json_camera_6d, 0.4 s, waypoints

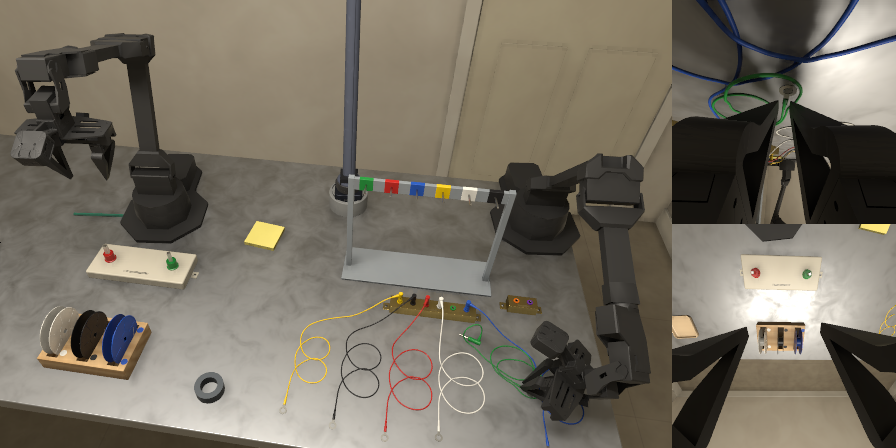R -448 -89 904, 1 72 70, 100 4 -6, 66. L 356 300 942, -48 34 81, -58 56 -59, 10. Camera 889, 0 -72 -70
{"right": {"position": [-0.448, -0.089, 0.904], "rotation": [0.068, -0.698, 0.713, 0.998, 0.038, -0.059], "gripper": 0.066}, "left": {"position": [0.356, 0.300, 0.942], "rotation": [0.657, 0.751, 0.071, -0.582, 0.565, -0.585], "gripper": 0.010}}

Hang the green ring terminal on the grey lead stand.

{"right": {"position": [-0.448, -0.089, 0.904], "rotation": [0.068, -0.696, 0.714, 0.998, 0.038, -0.058], "gripper": 0.066}, "left": {"position": [0.356, 0.302, 0.945], "rotation": [0.657, 0.750, 0.075, -0.581, 0.567, -0.584], "gripper": 0.003}}
